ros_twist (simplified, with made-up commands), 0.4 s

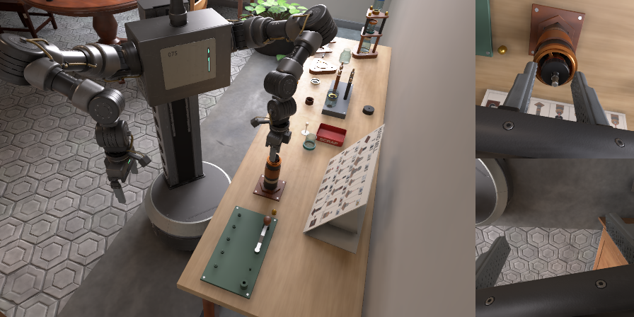R 458 -358 961, 0 0 -100, 83 -56 0, 110. L 513 160 915, 0 0 -100, -60 80 0, 41. Base. Camera 1209 -407 1764, -61 36 -70, 48 88 3

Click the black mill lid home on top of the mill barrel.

right_twist: {linear: {x: 0.000, y: 0.000, z: 0.000}, angular: {x: 0.00, y: 0.00, z: 0.00}}
right_gripper: {position: 0.110}
left_twist: {linear: {x: -0.041, y: 0.126, z: 0.113}, angular: {x: -0.08, y: 0.06, z: 1.16}}
left_gripper: {position: 0.041}
cmd_vel: {linear: {x: 0.000, y: 0.000}, angular: {z: 0.000}}
